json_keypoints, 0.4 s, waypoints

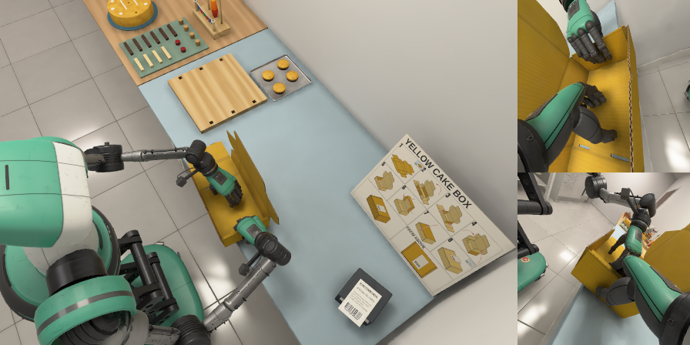R 473 -94 797, -4 25 -97, -17 95 25, 7, tips 17 39 124, 22 63 126, 4 60 125, -12 58 120, -27 57 108. L 476 66 778, -1 1 -100, -45 89 1, 60, tips 14 -8 125, 21 -84 125, 4 -84 125, -13 -87 121, -28 -88 109. Base. Camera 330 -482 1965, 22 43 -88, 88 -47 -1
{"right": {"points": [478.3, -123.8, 913.1, 475.7, -107.0, 793.6, 471.2, -81.5, 800.2], "thumb": [17.5, 39.5, 123.8], "index": [22.4, 62.7, 125.6], "middle": [3.9, 59.8, 125.0], "ring": [-12.1, 58.0, 120.5], "little": [-27.2, 57.0, 108.5]}, "left": {"points": [477.0, 64.7, 898.2, 457.9, 101.7, 778.7, 494.3, 29.9, 777.8], "thumb": [14.5, -8.2, 124.9], "index": [21.2, -83.7, 124.9], "middle": [4.2, -83.5, 124.6], "ring": [-12.8, -86.6, 121.5], "little": [-27.5, -88.1, 109.1]}, "base": [0.0, 0.0, 0.000]}

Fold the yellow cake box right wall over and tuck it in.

{"right": {"points": [480.0, -129.6, 921.4, 476.9, -108.7, 802.8, 473.4, -89.6, 808.0], "thumb": [18.6, 71.2, 106.6], "index": [20.3, 41.1, 116.6], "middle": [4.7, 50.7, 121.3], "ring": [-11.9, 56.1, 119.7], "little": [-27.0, 56.3, 108.3]}, "left": {"points": [478.2, 65.2, 880.8, 455.7, 106.2, 762.6, 493.5, 31.5, 759.2], "thumb": [14.3, -8.0, 124.9], "index": [21.3, -87.2, 125.8], "middle": [4.2, -86.5, 125.6], "ring": [-12.8, -86.5, 121.5], "little": [-27.7, -88.2, 109.1]}, "base": [0.0, 0.1, 0.000]}
